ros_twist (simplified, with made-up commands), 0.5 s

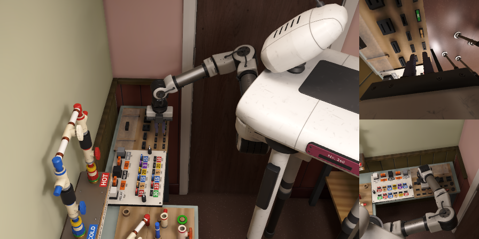R 690 -70 70, 0 1 -100, -84 -55 -1, 18. Base. Camera -33 845 1156, 42 -62 -66, -82 -57 1

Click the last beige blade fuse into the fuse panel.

twist: {linear: {x: 0.016, y: -0.075, z: -0.046}, angular: {x: 0.00, y: 0.00, z: 0.00}}
gripper: {position: 0.018}
cmd_vel: {linear: {x: 0.000, y: 0.000}, angular: {z: 0.000}}
